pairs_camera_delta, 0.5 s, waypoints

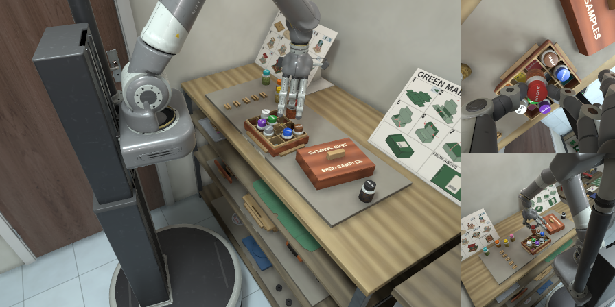R 223 -189 1144, 1 82 58, -27 56 -79, 26, tips 0 -27 175, 30 99 175, 0 22 177, -30 103 173. Base. Camera 1633, -3 -76 -65

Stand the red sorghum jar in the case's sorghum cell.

position x=-1 y=+7 z=+2 rotation rx=-0.5 ry=+0.0 rz=+0.1 grip=-15 thumb thumb_x=+0 thumb_y=+11 thumb_z=-4 index index_x=+0 index_y=+0 index_z=+0 middle middle_x=+0 middle_y=-16 middle_z=-6 ring ring_x=+0 ring_y=+5 ring_z=-3 | base forward=+0 left=+0 turn_left=+0.0
